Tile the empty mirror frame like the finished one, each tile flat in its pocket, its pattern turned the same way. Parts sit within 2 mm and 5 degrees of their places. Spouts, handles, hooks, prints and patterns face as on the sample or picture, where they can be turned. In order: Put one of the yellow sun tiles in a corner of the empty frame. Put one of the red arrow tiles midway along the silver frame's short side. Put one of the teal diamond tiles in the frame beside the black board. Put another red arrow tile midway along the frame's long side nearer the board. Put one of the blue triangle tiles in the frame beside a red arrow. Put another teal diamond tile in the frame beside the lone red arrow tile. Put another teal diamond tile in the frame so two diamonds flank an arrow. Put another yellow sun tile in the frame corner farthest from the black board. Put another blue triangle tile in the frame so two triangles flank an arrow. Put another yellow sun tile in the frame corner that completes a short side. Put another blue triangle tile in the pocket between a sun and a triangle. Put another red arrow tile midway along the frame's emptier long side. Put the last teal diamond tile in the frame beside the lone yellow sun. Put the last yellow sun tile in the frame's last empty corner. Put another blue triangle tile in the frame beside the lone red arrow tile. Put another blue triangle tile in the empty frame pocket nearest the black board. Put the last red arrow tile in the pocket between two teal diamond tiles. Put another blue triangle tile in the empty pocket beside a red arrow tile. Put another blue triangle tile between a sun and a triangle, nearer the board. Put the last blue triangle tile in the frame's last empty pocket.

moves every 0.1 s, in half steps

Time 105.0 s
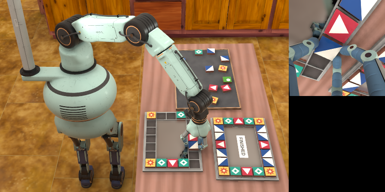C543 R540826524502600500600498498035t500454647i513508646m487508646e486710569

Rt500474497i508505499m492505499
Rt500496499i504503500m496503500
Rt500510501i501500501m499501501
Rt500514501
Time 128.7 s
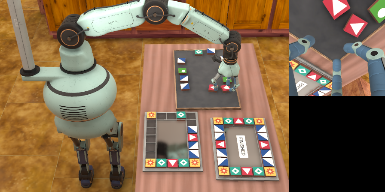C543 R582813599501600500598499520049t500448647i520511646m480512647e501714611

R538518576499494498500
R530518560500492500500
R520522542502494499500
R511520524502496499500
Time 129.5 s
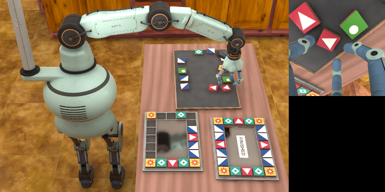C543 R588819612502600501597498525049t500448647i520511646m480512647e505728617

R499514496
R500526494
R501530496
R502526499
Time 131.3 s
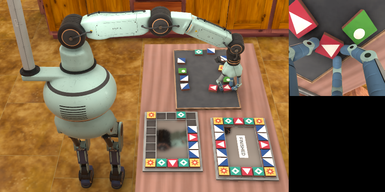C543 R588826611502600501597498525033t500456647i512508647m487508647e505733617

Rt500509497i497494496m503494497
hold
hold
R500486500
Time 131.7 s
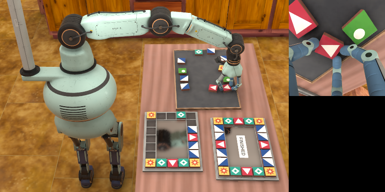C543 R588826611502600501597498525033t500456646i512508646m487508646e505733617

R498470499
R489462491500502500500
R478464481
R459468464500504500500
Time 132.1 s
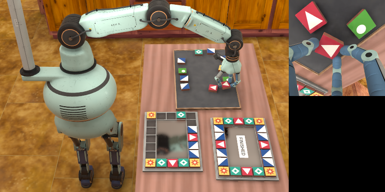C543 R585819608502600501597498524033t500456646i512508646m487508646e504724616

R440474450500506500500
R425478440500508500500
R419484434498508501500
R413488429499506502500
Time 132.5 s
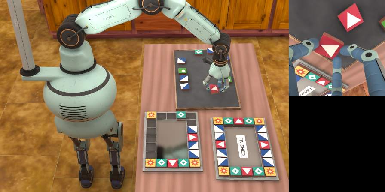C543 R568814595503600500598497518033t500456646i512508646m487508646e498704612

R413492429501506502500
R413496429501508502500
R413498429499508502500
R416498430499506502500
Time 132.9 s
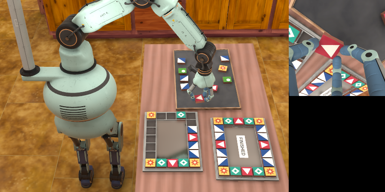C543 R549813579503600500599497513033t500456646i512508646m487508646e490691604

R416500430501506502500
R413502429501506502500
R413502429498506501500
R413504429498508501500
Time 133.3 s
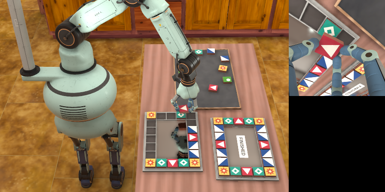C543 R530814564503600500600497509033t500456646i512508646m487508646e483684595

R416506430501508502500
R416510430501506502500
R415512428498506501500
R414512431498508501500
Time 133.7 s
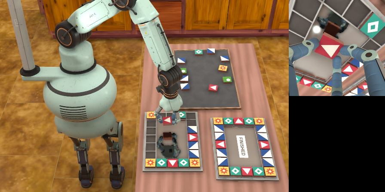C543 R511816548503600500600497503033t500456646i512508646m487508646e476681584

R417514434501508502500
R429518441501506502500
R445522451498506501500
R462522467498506501500
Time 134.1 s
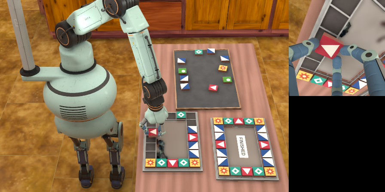C543 R497820537503600500600497498033t500456646i512508646m487508646e469682573

R476520482
R490512493
hold
hold
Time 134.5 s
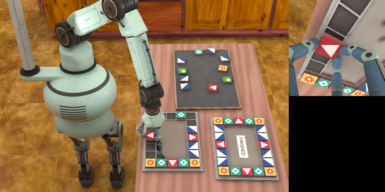C543 R495822535502600500600498497033t500456646i512508646m487508646e469683570

R503508503498502501500
R504516505500504500500
R501516504
R500512500
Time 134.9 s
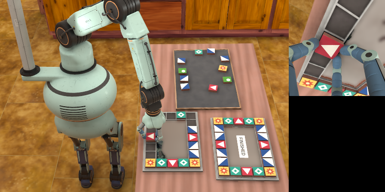C543 R495825536502600500600498496033t500456646i512508646m487508646e470685570

R500508500
R500504500
R500502500
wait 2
Rt500491500i509505500m493504500
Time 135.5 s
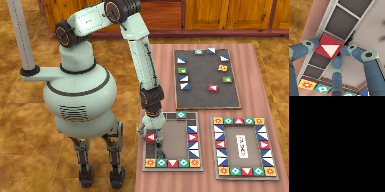C543 R495826536502600500600498496033t500456646i512508646m487508646e471686569

Rt500485500i508504499m492504499
Rt500480499i508505499m492504499
Rt500494500i506503500m495503500
Rt500504500i502501501m499501501
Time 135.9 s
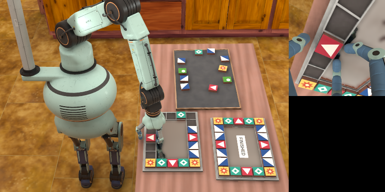C543 R495826536502600500600498496057t500439646i520513645m479512645e471686569

Rt500508501i500499502
Ri498499501m502499501
Rt500503501
Ri499499500
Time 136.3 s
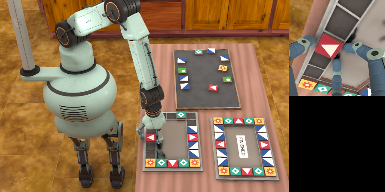C543 R495826536502600500600498496049t500448647i520512646m480511646e471686569

Rt500501500
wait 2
R500486500
R500472500
R504464507
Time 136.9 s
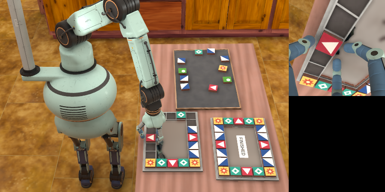C543 R495823536502600500600498496049t500448647i520511646m481511646e469684571

R511462516
R524458533
R536458552
R547464570500502500500
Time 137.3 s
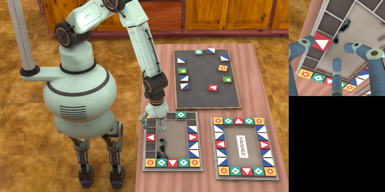C543 R500814543502600500600498496049t500448647i520511646m481511646e469678579

R556470580
R559478583
R559484583
R559488585
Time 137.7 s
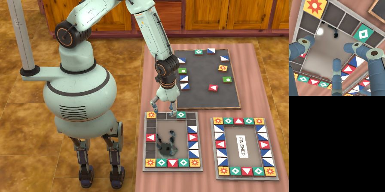C543 R512809560502600499600498495049t500448647i520511646m481511646e473675593

R560490587
R560492587502502499500
R559496585
R559498585
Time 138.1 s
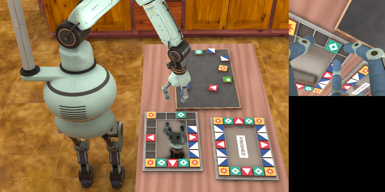C543 R526807579502600499600498494049t500448647i520511646m481511646e477675605

R560500587
R559502585
R559504585
R559506585500502500500
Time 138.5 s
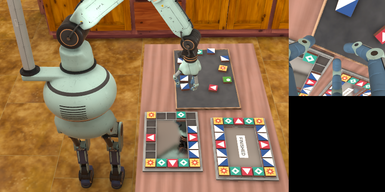C543 R539807598502600499600498494049t500448647i520511646m481511646e482680616

R559508583
R559512585
R556516582
R549518571502500499500
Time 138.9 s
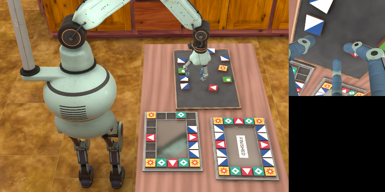C543 R552810616502600499600498493049t500448647i520511646m481511646e488687625

R541520557
R527522538
R514520521501502498500
R507512509
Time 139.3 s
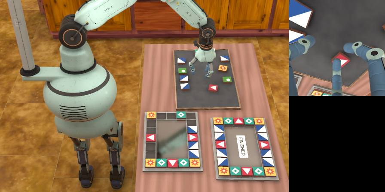C543 R558815625502600500600498492049t500448647i520511646m481511646e492694629

hold
R500500500
hold
B501500501
B508500501
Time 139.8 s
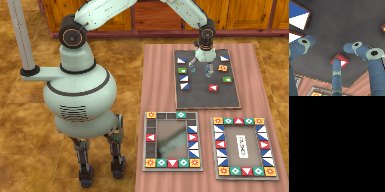C543 R558815626502600500600498492049t500448647i520511646m481511646e492694629

B520500502
B534499503
B546499504
B555499504
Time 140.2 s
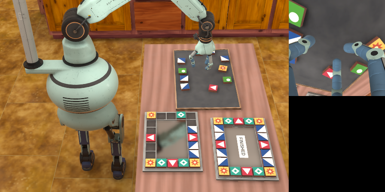C543 R560815643502600500600498493049t500448647i520511646m481511646e493694643

B559500505
B559500505
B556499505
B549499505
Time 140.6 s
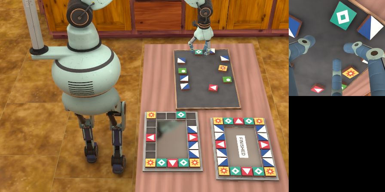C543 R561815672502600500600498494049t500448647i520511646m481511646e495694670

B539499504
B526500502
B513500501
hold
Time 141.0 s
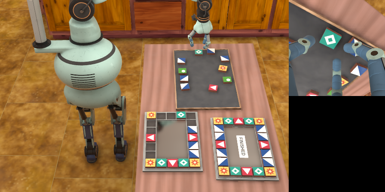C543 R562815683502600500600498495049t500448647i520511646m481511646e495694684

hold
hold
hold
hold
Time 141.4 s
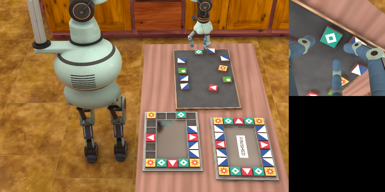C543 R562815682502600500600498495049t500448647i520511646m481511646e495694683

hold
hold
R502520501
R507538504
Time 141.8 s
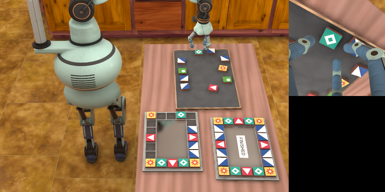C543 R562818682502600500600498495049t500448647i520511646m481511646e496695683

R507536504
R502526501
R498522500
R500522500
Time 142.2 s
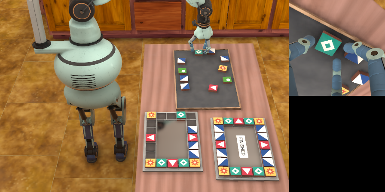C543 R563824682502600500600498495049t500448647i520511646m481511646e498700684

R500518500
R500514500
hold
hold
